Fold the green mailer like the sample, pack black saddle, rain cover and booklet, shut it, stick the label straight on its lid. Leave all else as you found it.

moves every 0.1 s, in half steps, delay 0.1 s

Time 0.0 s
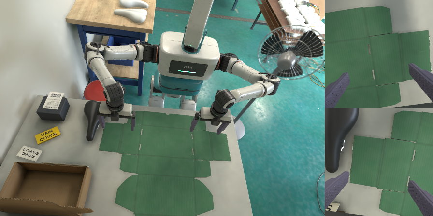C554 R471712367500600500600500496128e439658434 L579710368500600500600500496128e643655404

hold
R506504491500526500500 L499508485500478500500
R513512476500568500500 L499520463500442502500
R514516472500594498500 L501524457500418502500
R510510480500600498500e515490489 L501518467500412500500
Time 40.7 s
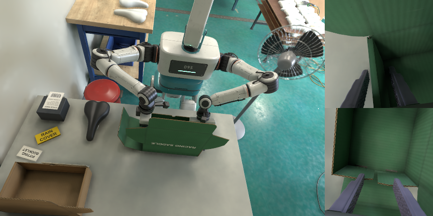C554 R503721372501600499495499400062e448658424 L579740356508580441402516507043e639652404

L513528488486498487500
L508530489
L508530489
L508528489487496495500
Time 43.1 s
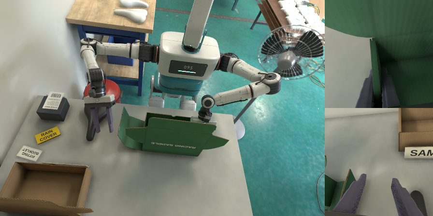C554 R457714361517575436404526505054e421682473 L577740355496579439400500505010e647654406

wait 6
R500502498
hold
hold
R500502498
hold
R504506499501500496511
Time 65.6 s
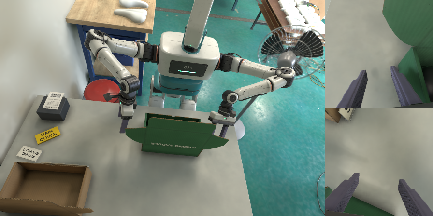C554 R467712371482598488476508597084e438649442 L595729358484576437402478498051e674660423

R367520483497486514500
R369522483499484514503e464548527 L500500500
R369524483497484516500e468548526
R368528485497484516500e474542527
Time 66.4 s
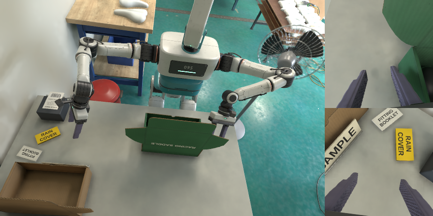C554 R409724367467592478452504588090e425669456 L595729358484576437402478497051e674660423

R373538505494480517500
R380536508494482517500
R419526508496488511500
R458514504496494507500
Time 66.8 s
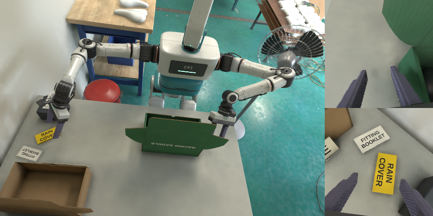C554 R385731369461588472442501581090e422676463 L594729358484576437402478497051e674660423

hold
R496500497500498502500
hold
hold
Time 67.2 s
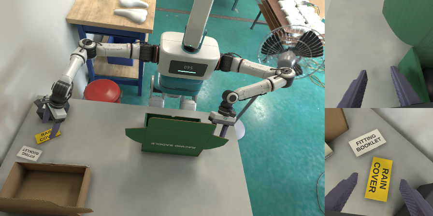C554 R383732369460587470440500580090e422677463 L595729358485576437402478497051e674659423

R486528491500506500496
R472554486500512500500
R472554486
R482536490
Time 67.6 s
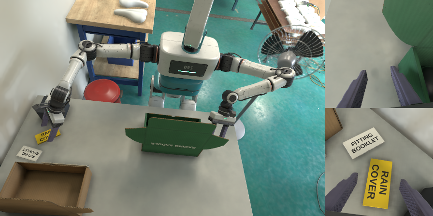C554 R379740367459587473444500583087e423676458 L594729358485576437402478497051e674659423

R491518494498502502496
hold
R500500500500500500496
R500498500
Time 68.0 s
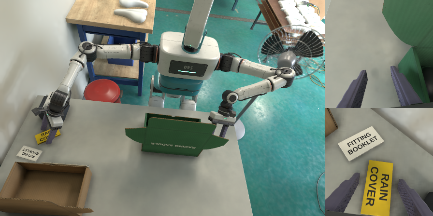C554 R378743366458586472445500584079e423677457 L595729358485576437402478497051e674659423

R500498500500500500496
hold
R500500500500500500496
hold
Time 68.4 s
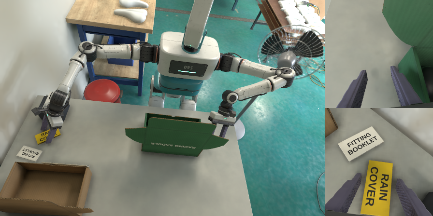C554 R378743366458586472445500584071e423677457 L595729358485576437402478497051e674659423

R500500500500500500497
hold
R500500500500500500496
hold
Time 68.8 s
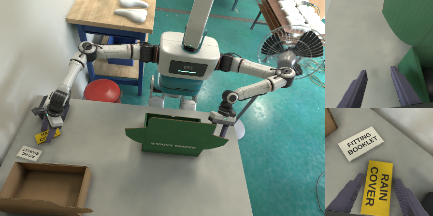C554 R378743366458586472445500584064e423677457 L595729358485576437402478497051e674659423

R500500500500500500496
hold
R500500500500500500496
hold
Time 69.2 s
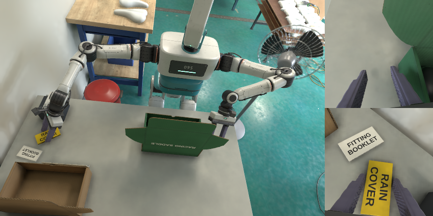C554 R378743366458586472445500584056e423677457 L595729358485576437402478497051e674659423

R500500500500500500496
hold
hold
R500500500500500500496
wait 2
R500476500 L515508499499508504500
R508454500500498500500 L525516497501514506500
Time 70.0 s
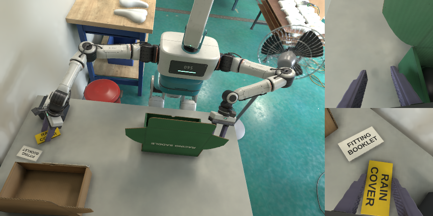C554 R377741366458587472445500584053e423676458 L595730357482576438403477500051e676661425

R542454502502492500500 L521512498501510506500
R576468507502484500500 L506504499500504502500
R600474510502482498500
R616474509502482498500
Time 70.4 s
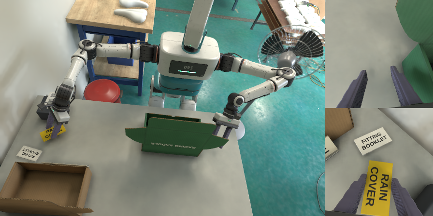C554 R392732367461587469437500578053e422677463 L598731357477576439403475504051e680664429

R623474509502484498500
R623472509500484498500
R622472511500484498500
R625472509502484498500e505476487
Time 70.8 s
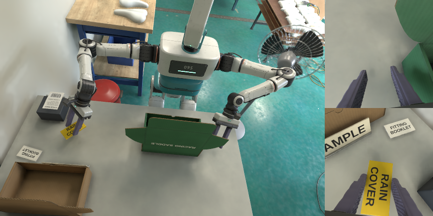C554 R419726369465587464428499569053e422677465 L598731357478576439403475504051e680664429

R625472507503482496500
R623472507503482496500
R625474507502482498500
R625474505500482498500
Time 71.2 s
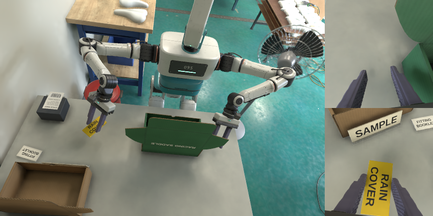C554 R446720371470587461419499559053e424670458 L598731357478576439403475504051e680664429

R625476505500482498500e524454454
R625476505500482498500e533448448
R626478503500482498500e540448443 Le500494502
R626480501500480498500e547450440
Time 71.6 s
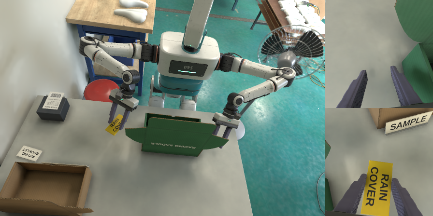C554 R474714372476587457412499548053e431660446 L598731357478576439403475504051e680663429

R627482499500480498500e553452439
R627486499500482498500e559456439
R625490499500482498500e568460438
R625492499500480498500e575462442
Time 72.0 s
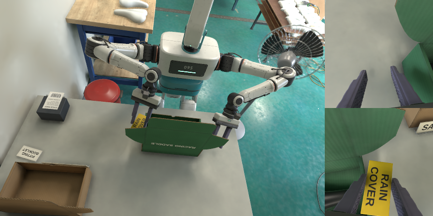C554 R502711371482587455406499535053e445649432 L598731357478576439403475504051e680663429

R627496497498480498500e581470443
R627500497498482500500e586474446 L500500500
R626504495498482500500e592480449
R626506495498482498500e593488456
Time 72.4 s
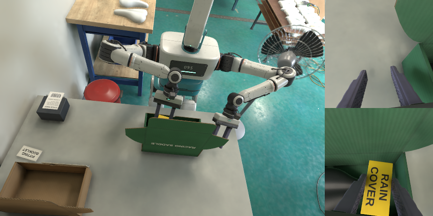C554 R530711371489587452402499521053e465643420 L598731357478576439403475504051e680663429

R624512495498480498500e592496461
R617516495498480500500
R580514496498484500500
R537510497498490498500
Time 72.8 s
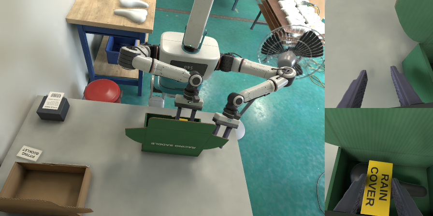C554 R554714370495587451400499508053e484643412 L598731357478576439403475504051e680663429

R509504498
R500500498500498500500
hold
hold
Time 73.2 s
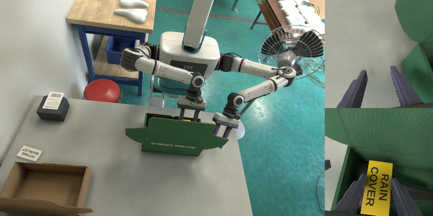C554 R555714369497587450400500506053e484643412 L598731357478576439403475504051e680663429

R498534500
R498564500
R500560500
R500540502500500500522
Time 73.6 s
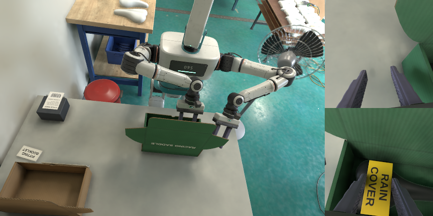C554 R555724369497587450400500506053e485647409 L598731357478576439403475504051e680663429

R500520500
hold
hold
R500502500500500500500
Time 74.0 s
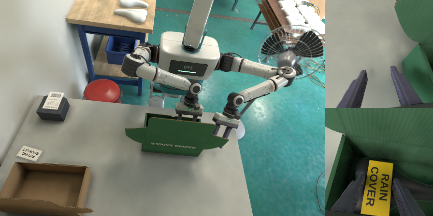C554 R555727369497587450400500506075e485649409 L598731357478576439403475504051e680663429

R500500500
hold
hold
R500470500
R492444498
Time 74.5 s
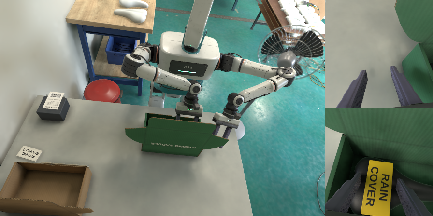C554 R555726370497587450400500506075e485648409 L598731357478576439403475504051e680663429

R458448496498498500500e452476527
R418466490494496499504
R391476486494496499500
R376480485496496501511
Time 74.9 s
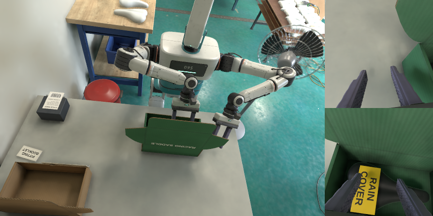C554 R543716368499585448400501504075e467646417 L598731357478576439403475504051e680663429

R370484486496498501500
R368490485496500501506e387530573
R369496483496500501500e398538579
R371498484494500501507e410548582
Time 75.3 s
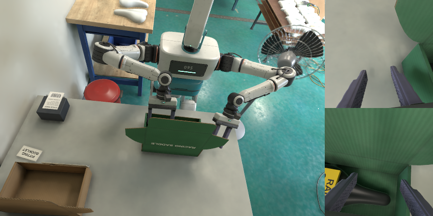C554 R514713365500583444400501502092e442653433 L598731357477576439403475504051e680663429

R368504485494502501500e419556586
R368508485494504501506e431560586
R368512485494504501500e446564583
R368518485494504501506e457564581
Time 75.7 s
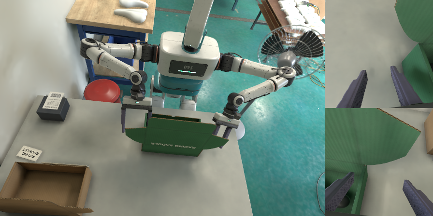C554 R485714361500580440400501503105e427667452 L598731357478576439403475504051e680663429

R370522486492504500500e468562577
R370524488491504502506e477556573
R370524488491506502500
R370526488489506502505
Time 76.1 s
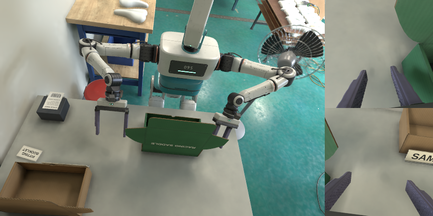C554 R456719359498577436400501505117e421679468 L598731357478576439403475504051e680663429

R370526488489506502500
R372526488489508502505
R372526488489508502500
R369524490491508502500
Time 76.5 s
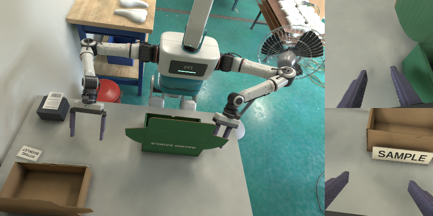C554 R427725356494572430400501510127e420686478 L598731357478576439403475504051e680663429

R367522489491508502500
R370522488489508502500
R370520488489508502500
R370520488489510502500
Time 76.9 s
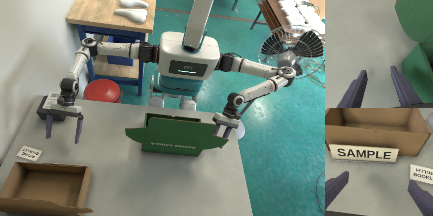C554 R398730354490566426401501515127e420686477 L598731357478576439403475504051e680663429

R370520486489512504500
R376518485489512506500
R419510488491510504500
R465504491495506503500
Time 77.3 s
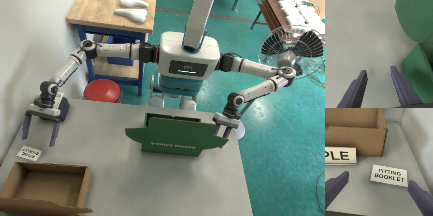C554 R370734352482560422403500523127e421684468 L598731357478576439403475504051e680663429

R491500492
hold
hold
hold
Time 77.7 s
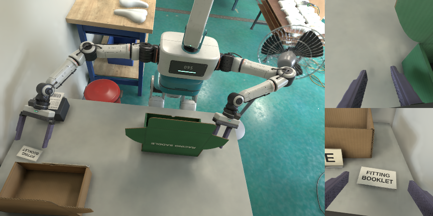C554 R368735351480559422403500525127e421684467 L598731357478576439403475504051e680663429

hold
hold
R497512483500500500496
R493524464
R492530460
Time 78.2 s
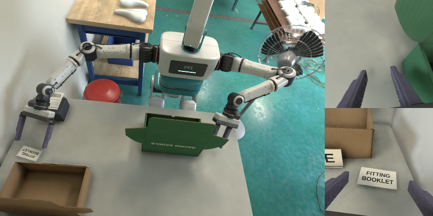C554 R368736348480559422403500524127e422684461 L598731357478576439403475504051e680663429

R493526464500498500500
R493520474500498500496
R495516483500500500500
R498508491500502500496
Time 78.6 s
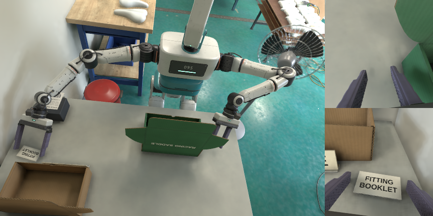C554 R366742341481559421403500523119e425686451 L598731357478576439403475504051e680663429

hold
hold
R500500500500500500496
hold
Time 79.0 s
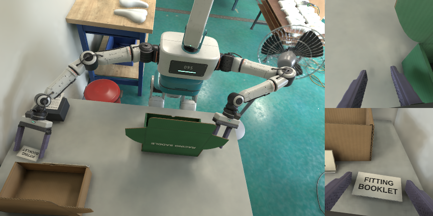C554 R366742340480559422403500524112e425686451 L598731357478576439403475504051e680663429

R500500500500500500496
hold
R500500500500500500496
hold
